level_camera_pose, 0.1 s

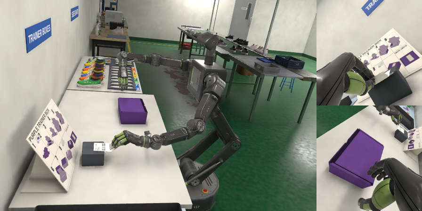R -172 659 1885, 7 99 10, 18 9 -98, 60, tips 15 9 124, 21 84 125, 4 85 125, -12 85 121, -28 87 109. L -143 743 1188, -83 53 -20, 52 85 11, 0, tips 15 -42 123, 20 -52 126, 4 -53 125, -13 -48 120, -27 -49 110. Base. Camera 839, 5 39 92, 99 -12 0
R457665721507599510518509402060t500500500i500500500m500500500r500500500l500500500 L464686547417553480552585511000t500500500i500500500m500500500r500500500l500500500 B500500500

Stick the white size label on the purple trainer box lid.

R457665721507599511518509402060i500499500m500501500 L468680548417553481552585511000t501489496i500508497m500503498r501499500
